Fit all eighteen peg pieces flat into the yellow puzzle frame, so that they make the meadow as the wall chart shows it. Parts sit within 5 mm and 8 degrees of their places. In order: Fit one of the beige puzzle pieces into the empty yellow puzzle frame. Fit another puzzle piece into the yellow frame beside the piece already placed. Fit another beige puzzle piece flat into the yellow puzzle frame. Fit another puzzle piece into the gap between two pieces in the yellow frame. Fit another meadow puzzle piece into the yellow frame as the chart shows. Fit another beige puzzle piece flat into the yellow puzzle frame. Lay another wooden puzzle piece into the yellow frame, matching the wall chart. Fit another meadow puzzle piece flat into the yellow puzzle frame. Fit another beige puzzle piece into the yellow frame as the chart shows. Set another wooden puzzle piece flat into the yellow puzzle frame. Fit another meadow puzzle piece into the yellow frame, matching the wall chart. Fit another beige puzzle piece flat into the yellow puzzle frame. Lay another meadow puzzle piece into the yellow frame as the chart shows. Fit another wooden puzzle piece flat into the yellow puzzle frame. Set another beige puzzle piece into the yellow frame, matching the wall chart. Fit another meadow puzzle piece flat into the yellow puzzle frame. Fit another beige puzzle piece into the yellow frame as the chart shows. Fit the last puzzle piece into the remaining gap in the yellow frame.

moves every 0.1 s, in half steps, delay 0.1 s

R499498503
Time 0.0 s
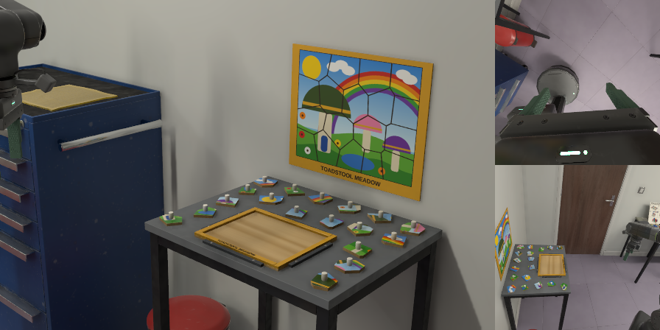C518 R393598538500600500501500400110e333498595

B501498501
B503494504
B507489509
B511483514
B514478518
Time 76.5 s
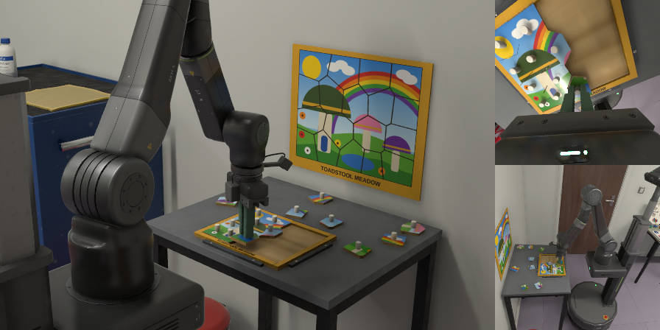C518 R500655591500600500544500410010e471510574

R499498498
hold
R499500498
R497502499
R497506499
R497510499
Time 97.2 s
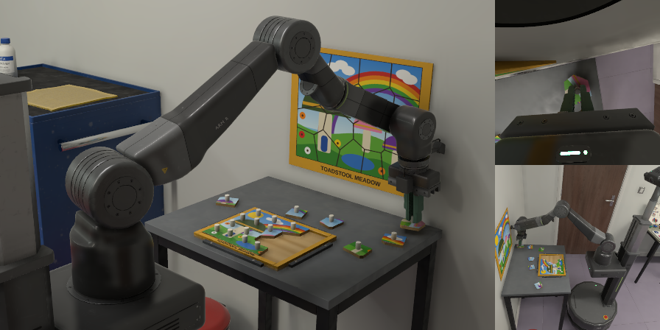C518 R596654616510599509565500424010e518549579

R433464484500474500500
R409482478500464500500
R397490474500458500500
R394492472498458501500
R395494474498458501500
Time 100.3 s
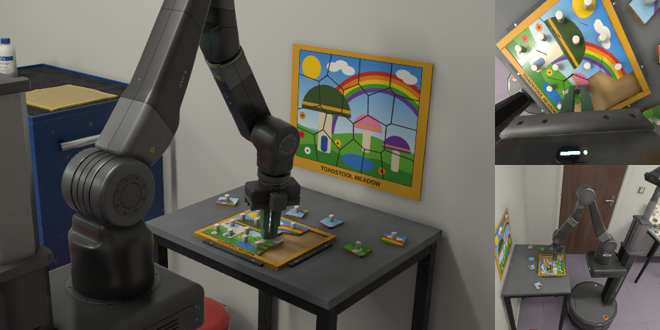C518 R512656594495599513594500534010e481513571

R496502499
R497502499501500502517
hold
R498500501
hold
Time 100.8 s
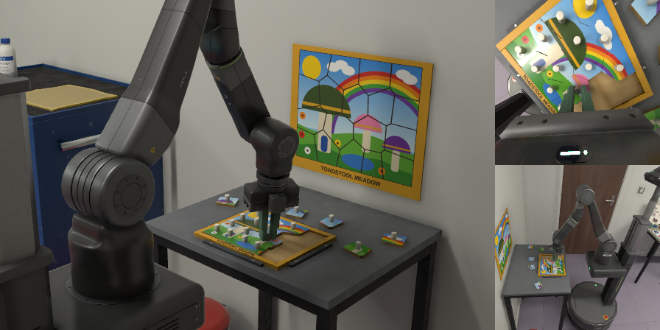C518 R512657594495599513594500533023e481513572

R497488499
R499472498
R506464504499502498500
R520472514497506499500
R538482529496512499500
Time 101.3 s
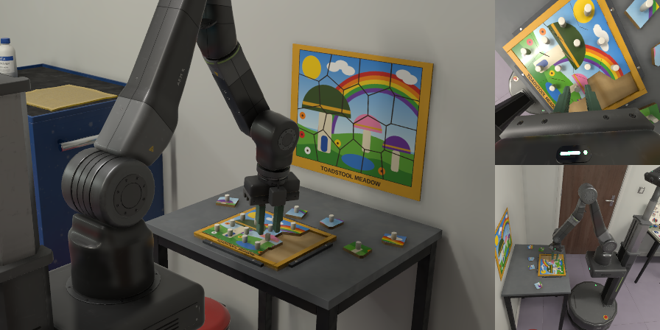C518 R512652595496599513594500533027e478511569

R558490543495520498500
R573492554493524498500
R579494559493524498500
R581498558493526498500
R579500559493526498500
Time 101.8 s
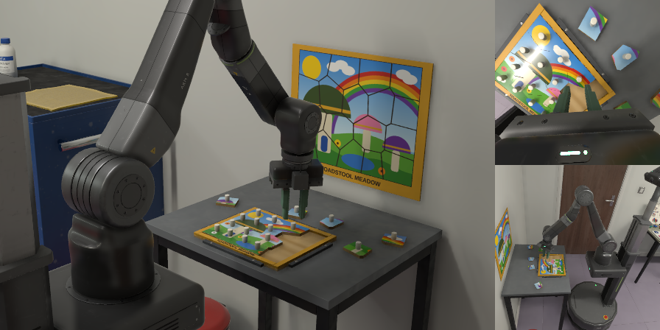C518 R529649607498600508599500516027e483516574

R576502556493524498500
R569504549493522498500
R555510540494518500500
R535520526496512499500
R517520513
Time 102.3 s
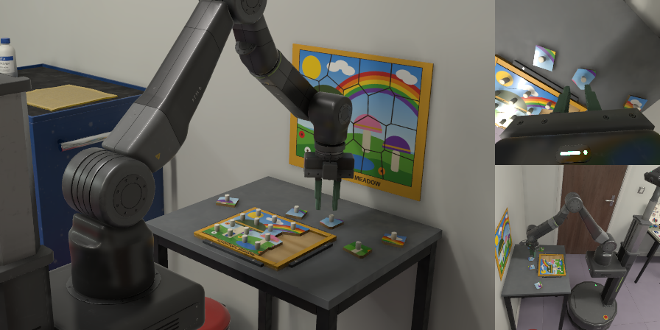C518 R548651622499600501600501494027e493528584

hold
hold
hold
hold
hold
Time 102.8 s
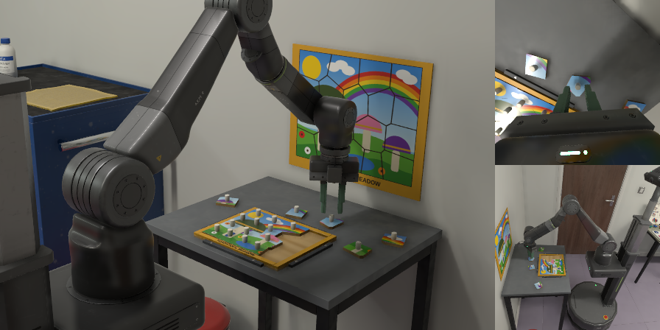C518 R550654624500600500600500492027e495531586

hold
R499500498
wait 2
R499498498
hold
R499500498
R499510498
R499520498
R497522499
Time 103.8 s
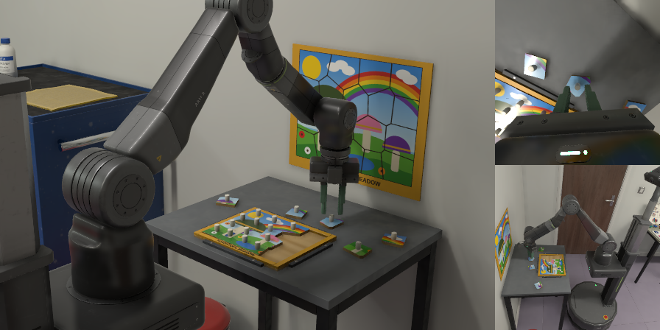C518 R550655623500600500600500492027e495531586

R497516499
R499508498
R499502498
hold
R498498501500502500473
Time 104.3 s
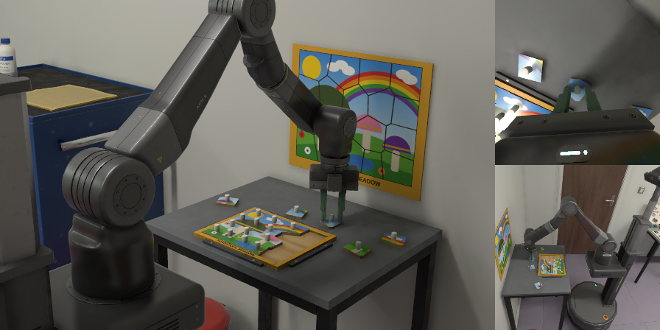C518 R550659623500600500600500492027e496534587

hold
R499500498
hold
hold
hold
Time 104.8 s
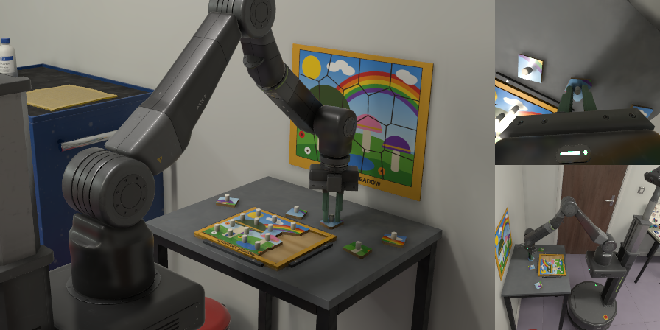C518 R550659623500600500600500491011e497534588

R498496501
R497482499
R497466497
R487454488
R474452475
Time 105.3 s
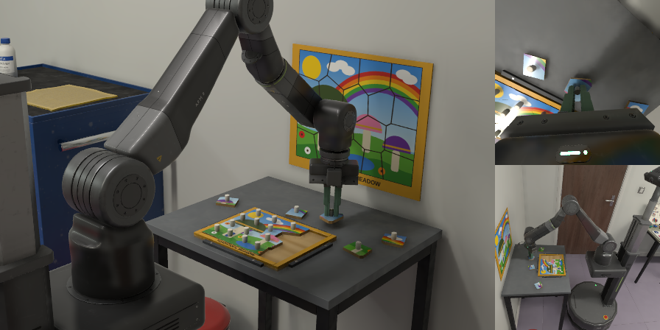C518 R550654623500600500600500491010e495531586

R453464460
R438484446
R428494437500502500500
R427498435
R431502440
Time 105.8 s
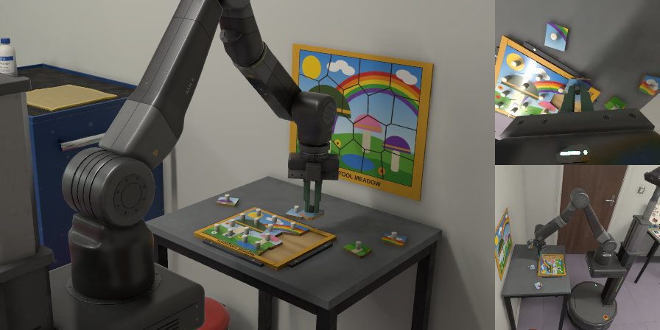C518 R535648610500600500600500490010e486519578

R441506449
R457508464
R475512477
R487524488
R496532495
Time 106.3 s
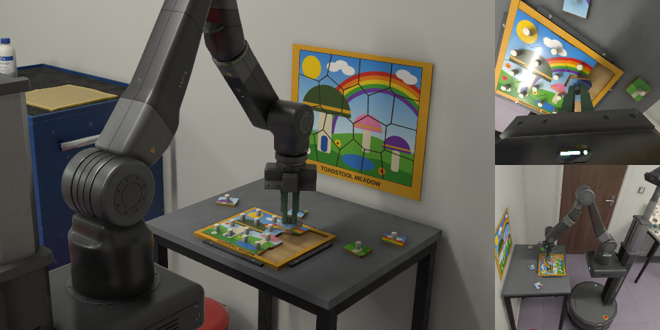C518 R523651599500600500599500490010e481514573

R500522500500502500500
hold
hold
hold
R497502499
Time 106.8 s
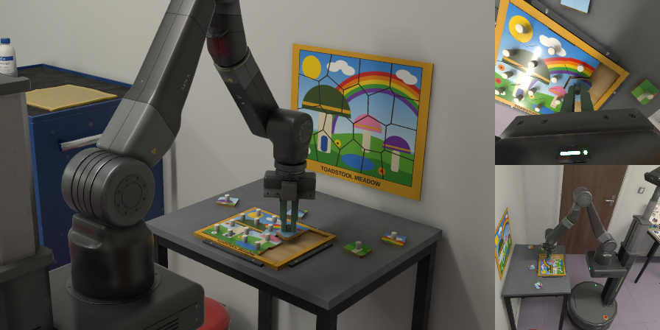C518 R523655599500600500599500489010e483516576

R497504497
R499508496
R499510498
R496508499500502500500
R494504500
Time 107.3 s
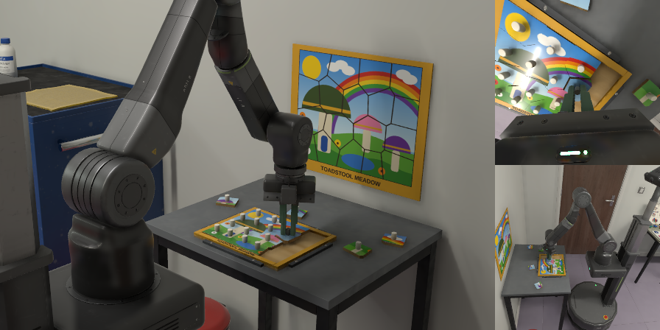C518 R523657599500600500599500489010e484517577

R494502500
R497502499500500500517
hold
hold
hold
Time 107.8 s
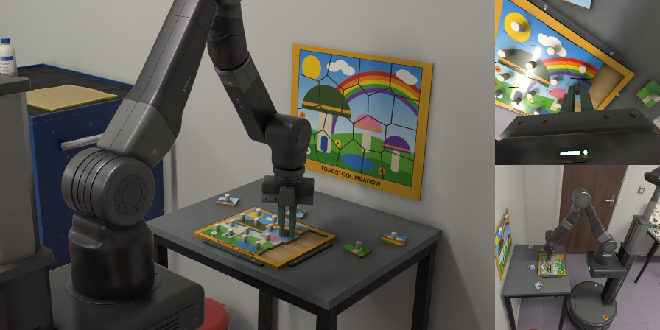C518 R523658599500600500599500488010e484518578

hold
hold
R498496501
R498480501
R502466499
R516466496
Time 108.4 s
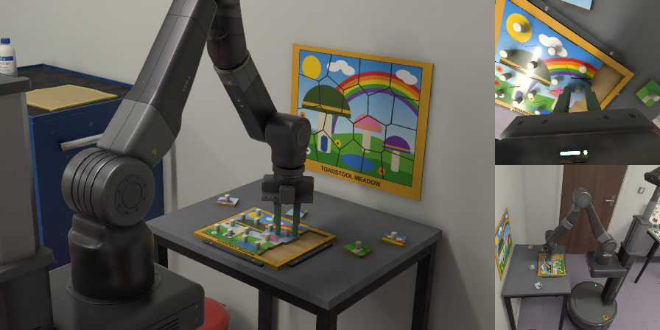C518 R522655599500600500599500488027e482516575

R535476498
R563486498500498500500
R585492499
R595494497
R599492498
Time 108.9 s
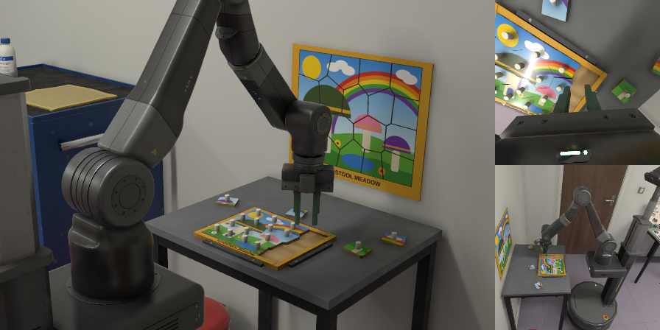C518 R536650599500600500599500489027e487517573

R599494498500498500500
R599498498
R599502498
R597504499501498497500
R591504499
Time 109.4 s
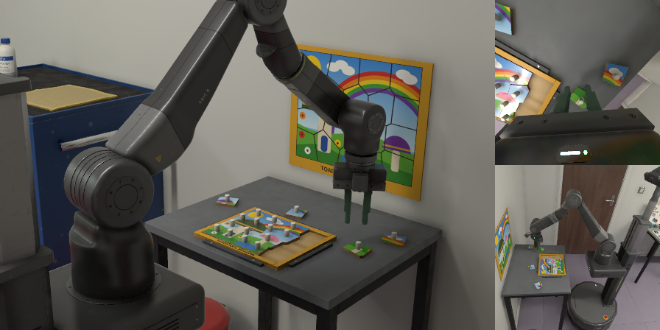C518 R563650599499600500600501490027e502527573

R580506498
R557514498
R532518499
R513512500
hold
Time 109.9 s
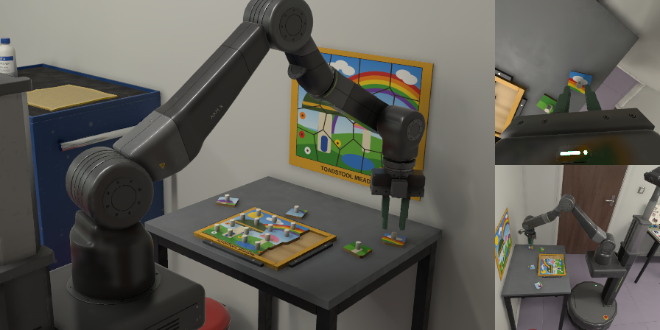C518 R582654599500600500600500491027e514538573

hold
hold
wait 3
R496498501
hold
R497498499
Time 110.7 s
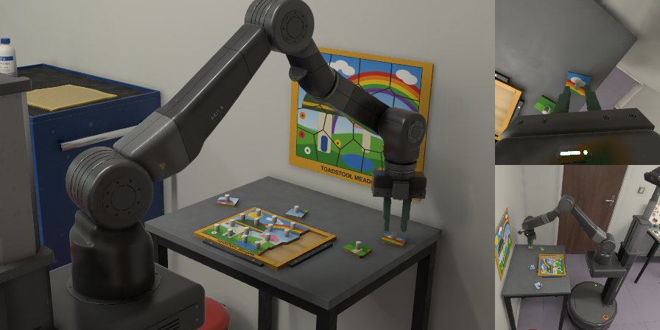C518 R582654600500600500600500491027e514538573

hold
R497500499
R497510499
R497520499
R497522499
R498516501
R498508501
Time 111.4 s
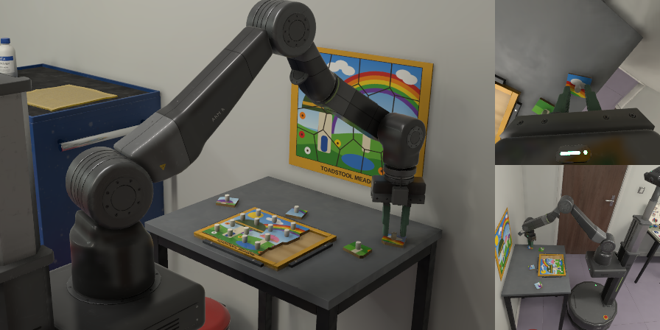C518 R582658599500600500600500491027e515540574

R497502499500500500473
R497500499
hold
hold
hold
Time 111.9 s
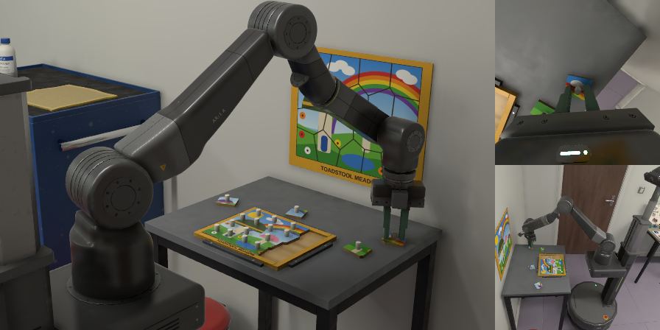C518 R582659599500600500600500491013e515541574

hold
R497496499
R497482499
R496466499
R479454501500504500500
R456450501500510500500
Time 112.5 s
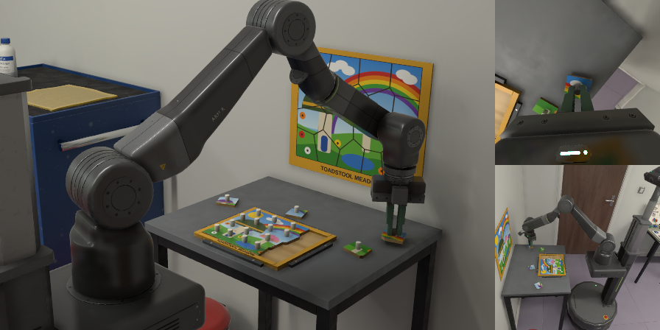C518 R582656599500600500600500491010e514539574

R422464503500516500500
R395482504500522500500
R380494503498526501500
R380498503500526500500
R386502503501524502500
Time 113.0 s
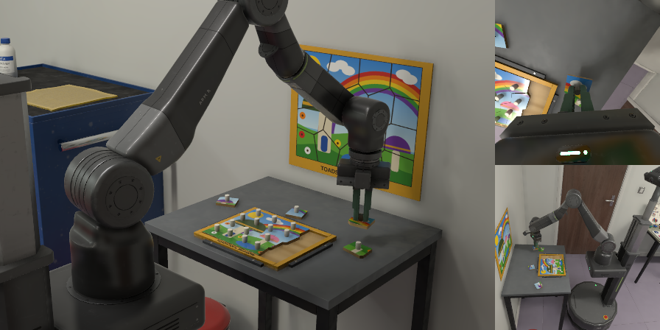C518 R560648600500600500597500474010e499524572

R401504502501522502500
R430508502501516502500
R458512501500508500500
R480524499
R493530498
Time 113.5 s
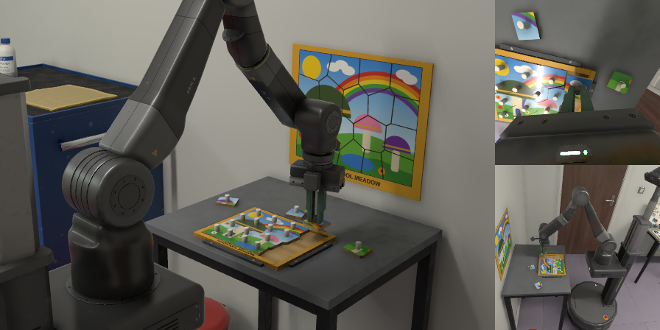C518 R538650600500600500591500458010e488518573

R497522499501500502500
R500506500
hold
hold
R497502499
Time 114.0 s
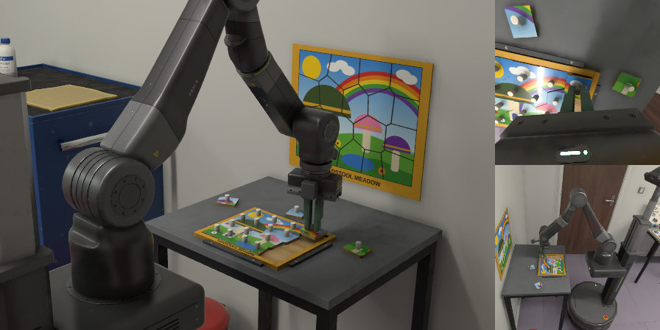C518 R537655600500600500591501458010e490520576

R497504499
R499508498
R499510498
R500508500
R500504500499500498500
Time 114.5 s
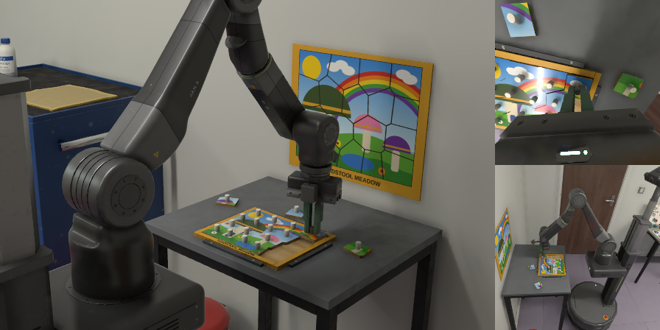C518 R537657600499600500591501458010e491521576

R500502500
R498500501500500500517
R500500500
hold
hold
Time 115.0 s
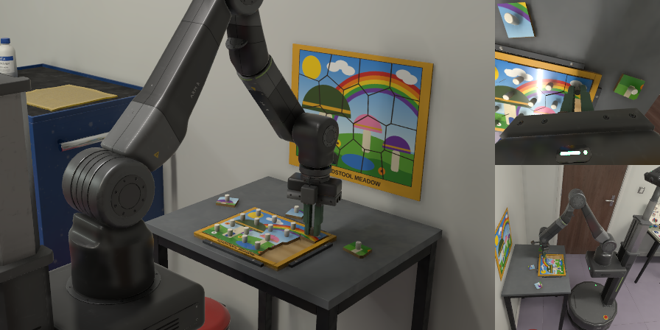C518 R537658601500600500591500458012e491522577

R497496499
R497480499
R498464501
R495466515
R493476534500498500500
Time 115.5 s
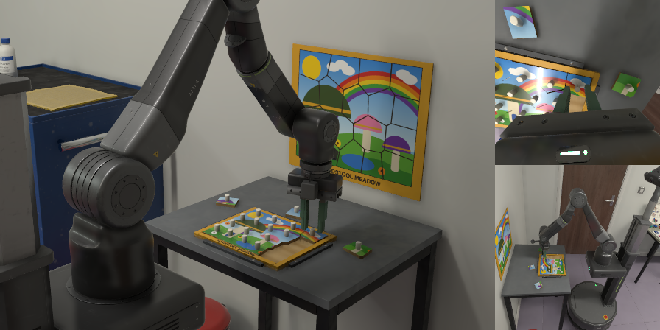C518 R537654601500600500591500458027e490520575

R490486561500496500500
R485490582500494500500
R480496592500494500500
R481498594500494500500
R485502588500494500500
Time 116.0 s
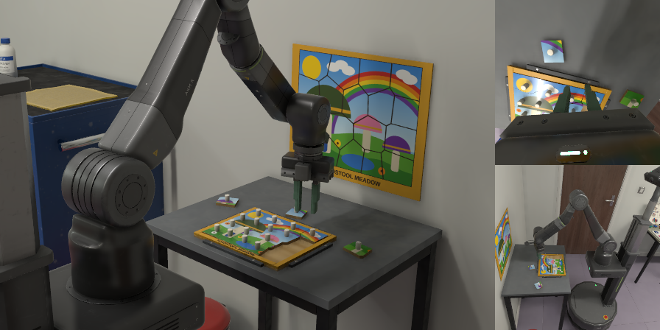C518 R533650621500600500593500462027e484523585

R488506577502494499500
R490514555502496499500
R493518532
R496514512
hold
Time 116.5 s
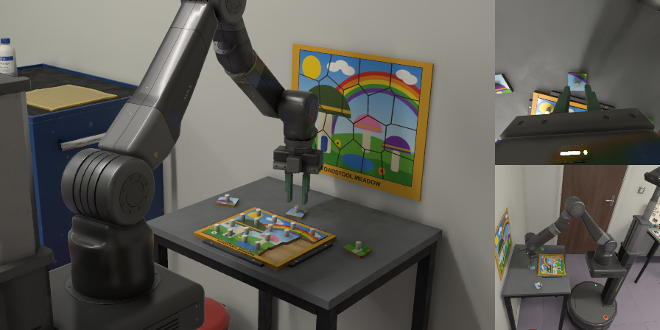C518 R531653637500600499594500466027e483529592

hold
hold
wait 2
R501498497
hold
R501498497
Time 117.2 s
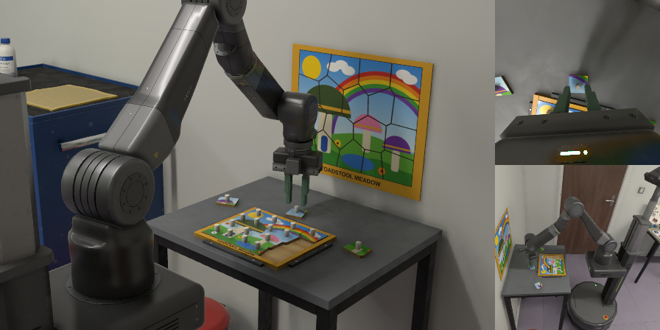C518 R531654637500600500594500466027e483529592

hold
hold
hold
R499510498
R499522498
R499522498
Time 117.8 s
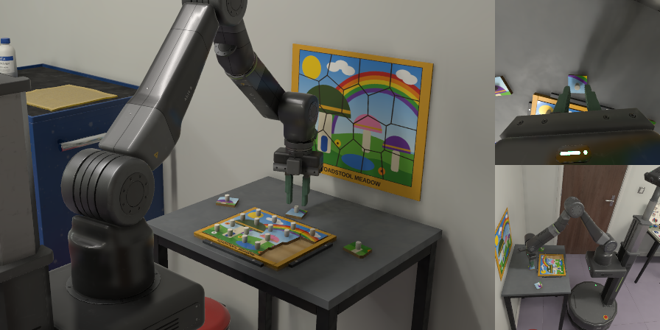C518 R531655637500600500594500466027e483529593

R499516496
R499508496
R499504498500498500473
hold
hold
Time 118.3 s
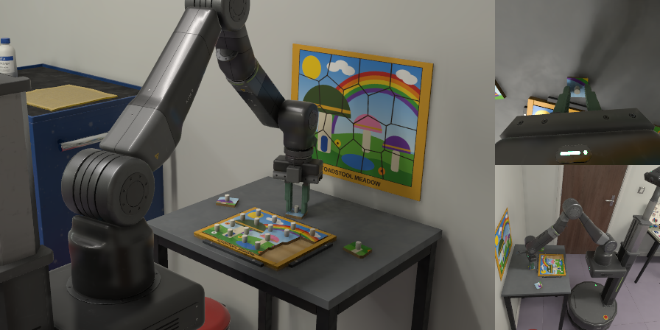C518 R531659636500600500594500466027e485532594

hold
hold
hold
R499496498
R499482498
R499466496500502500500
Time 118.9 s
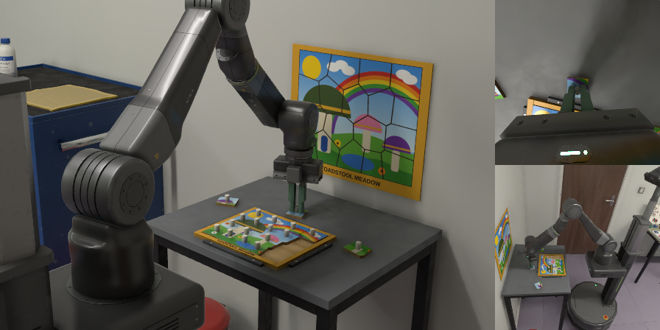C518 R531658637500600500594500466010e485532594

R499454479500506500500
R499452456500508500500
R497464422500514500500
R496484395500522500500
R496494382500524500500
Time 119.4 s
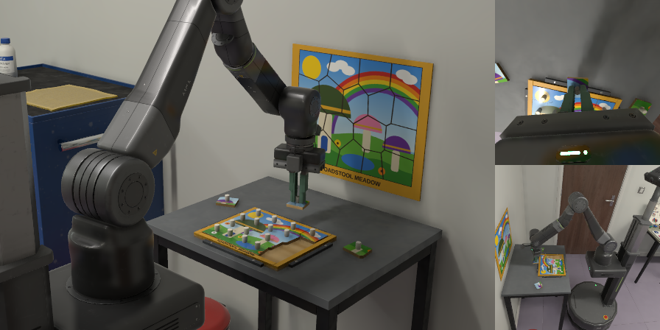C518 R530648621500600500590500456010e482520582

R497498380500524500500
R496502389500522500500
R496504401498520501500
R497508429498514501500
R498514458500508500500
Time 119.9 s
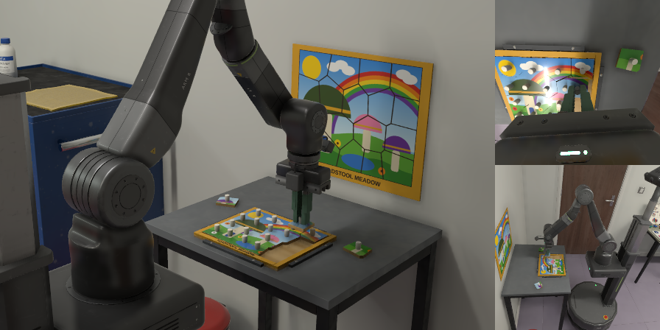C518 R530649595500600500580500440010e484514571

R498524482500504500500
R498532494
R499522498
hold
hold
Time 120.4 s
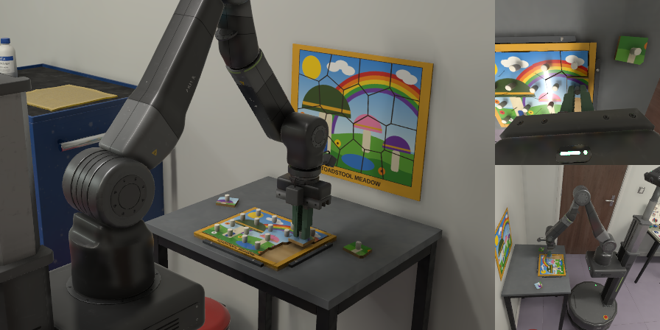C518 R530655591500600500578500438010e488516572

hold
hold
hold
R498500501
hold
R498498501
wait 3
R499502498
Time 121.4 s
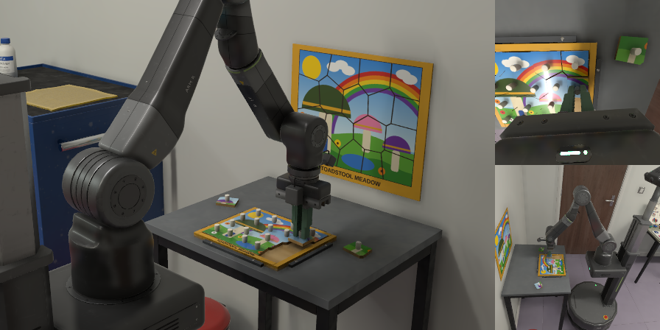C518 R530655591500600500578500438010e487516572

R499504498
R497508499
R497510499
R500508500
R501504502
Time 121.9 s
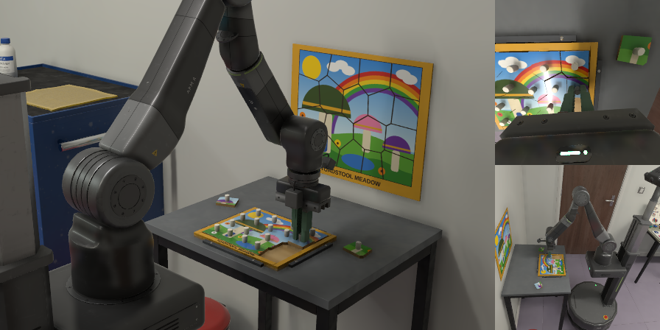C518 R530657592500600500578500438010e489518573

R500502500
R500502500499500498517
hold
R497500499500500500500
hold
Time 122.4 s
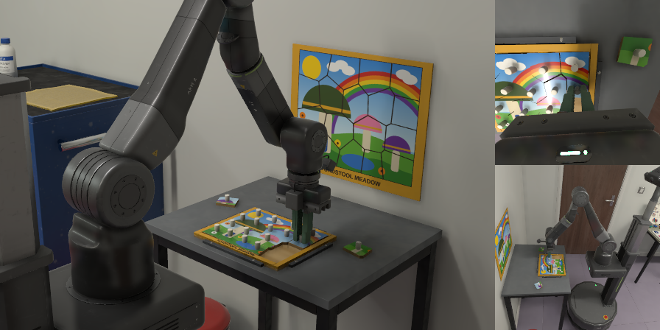C518 R530658592500600500578500438023e489518574

R499496498
R499480498
R496466501
R488466515500494500500
R477476532500488500500
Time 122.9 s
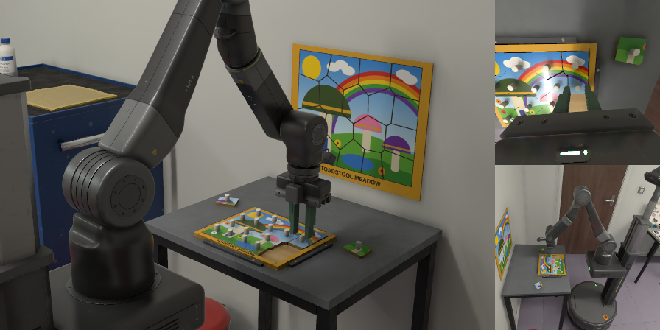C518 R530653592500600500579500438027e487516572

R463486556500480500500
R449490576500470500500
R440492588500466500500
R438494588500466500500
R441494590500466500500
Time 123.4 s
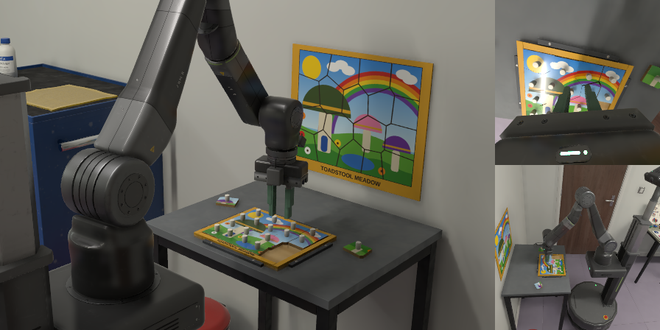C518 R516650613501600500593499463027e475515580

R440496588501466502500
R441498590501464502500
R441502590503466501500
R441504590502466499500
R440504588500466500500
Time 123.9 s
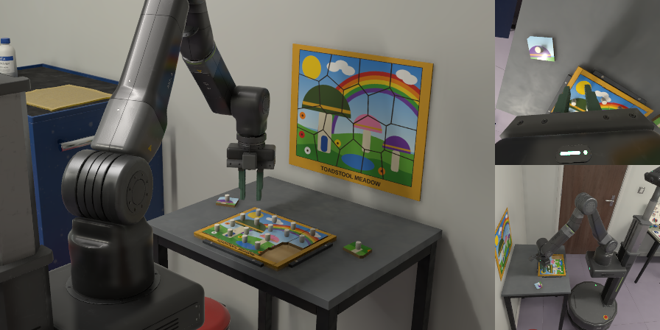C518 R501650636500600500600500491027e467518589

R445504582501468502500
R453506570503472501500
R467514548502480499500
R481518528500488500500
R491512510
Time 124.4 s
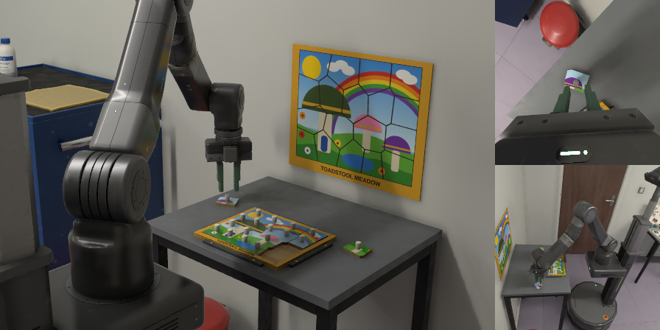C518 R489653654501600499599499516027e459525599

R498502501
hold
hold
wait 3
R501498496
hold
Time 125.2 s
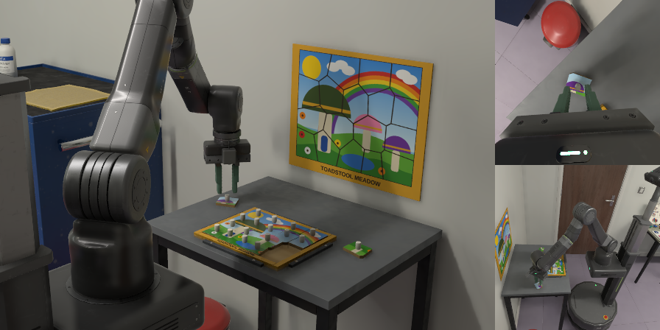C518 R488654655500600499598500517027e458527601

R501498497
hold
hold
R501510496
R501522496
R501522497
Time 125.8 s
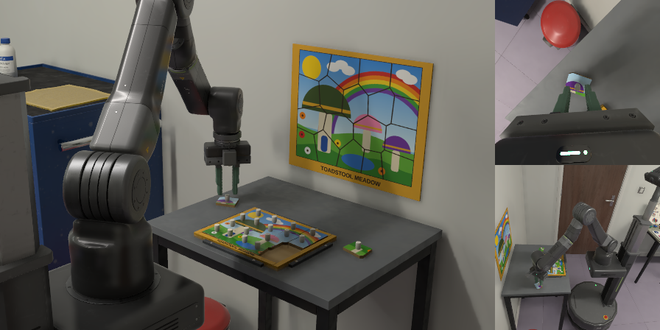C518 R488656655500600499598500517027e459527601

R499514498
R499506498
R499504498
hold
hold
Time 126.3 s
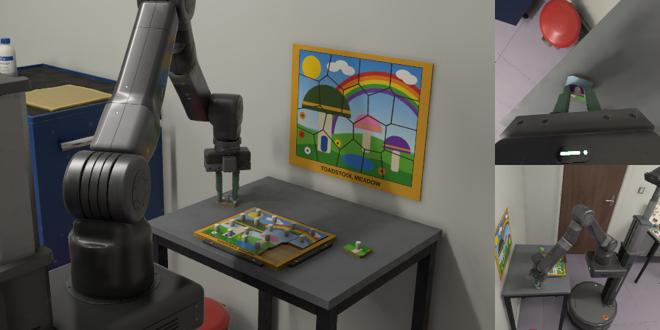C518 R488659655500600499598500517027e459529603

R501498497503500501473
hold
R501498496500500500500
hold
R499498498
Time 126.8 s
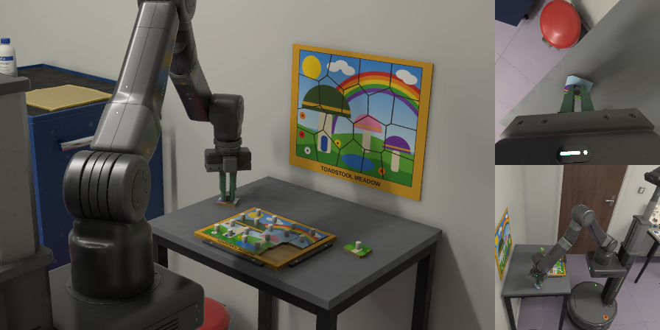C518 R488659655500600500598500517011e459529603

hold
R499496498
R499482498
R501468496
R508454480500504500500
R517450460500508500500
